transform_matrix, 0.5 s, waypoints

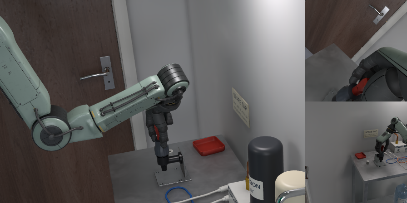R 483 172 140, 0 1 -100, -27 96 1, 30, tips 20 32 148, 32 80 150, 8 81 150, -14 52 67. Camera 467 -1144 821, 1 92 -39, 99 -6 -12
matrix: -0.964 -0.265 -0.001 0.483 -0.265 0.964 0.009 0.172 -0.001 0.009 -1.000 0.140; gripper: 0.030; thumb: 0.020 0.032 0.148; index: 0.032 0.080 0.150; middle: 0.008 0.081 0.150; ring: -0.014 0.052 0.067

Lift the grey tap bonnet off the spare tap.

matrix: -0.932 0.362 0.000 0.482 0.362 0.932 0.007 0.172 0.003 0.007 -1.000 0.140; gripper: 0.039; thumb: 0.020 0.027 0.148; index: 0.031 0.086 0.150; middle: 0.008 0.085 0.150; ring: -0.014 0.050 0.076
